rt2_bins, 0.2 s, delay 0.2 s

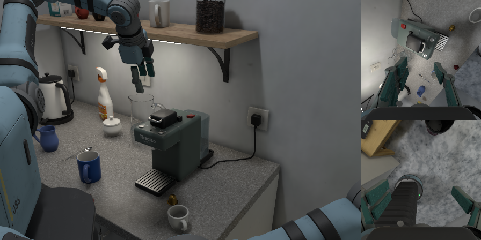R 553 -212 216, 0 0 -100, 0 -100 0, 120. L 315 445 415, 17 45 -88, -38 -79 -48, 56. Camera 274 -481 698, 14 90 -41, 99 -16 -1

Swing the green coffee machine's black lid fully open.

0 128 128 128 128 128 128 0 132 138 115 148 124 112 176
